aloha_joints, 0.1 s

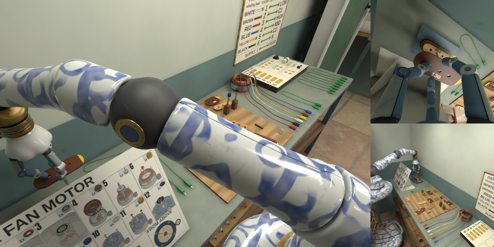R joints -13 64 4 37 -4 79 117, 682 163 178, 0 -1 -100, -19 -98 1, 36, tips 0 -14 147, 29 14 150, -29 14 149. Torso joints 584. Base. Camera 201 230 632, 43 -62 -65, -82 -58 0
[-0.234, 1.122, 0.074, 0.649, -0.072, 1.376, 2.038, 0.26, 0.000, -0.014, 0.147, 0.029, 0.014, 0.150, -0.029, 0.014, 0.149, 0.584, 0.000, 0.000, 0.000]

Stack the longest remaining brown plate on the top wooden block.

[-0.237, 1.135, 0.074, 0.639, -0.070, 1.368, 2.040, 0.15, 0.000, -0.014, 0.147, 0.018, 0.013, 0.147, -0.017, 0.011, 0.146, 0.584, 0.000, 0.000, 0.000]
